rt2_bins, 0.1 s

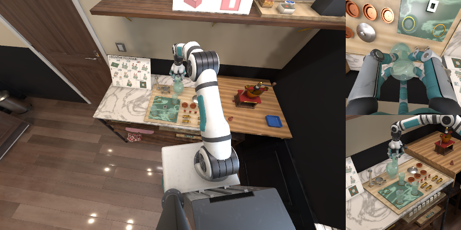R 756 44 1107, 5 -2 -100, 87 50 4, 48, tips 0 -32 146, 30 -10 146, 19 26 146, -19 27 146, -31 -11 146. Base. Camera 11 179 1791, 50 -6 -86, -13 -99 0

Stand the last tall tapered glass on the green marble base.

0 124 147 128 129 129 128 201 128 128 128 128 128 128 128 128 128 128 128 128 128 128 128 128 128 128
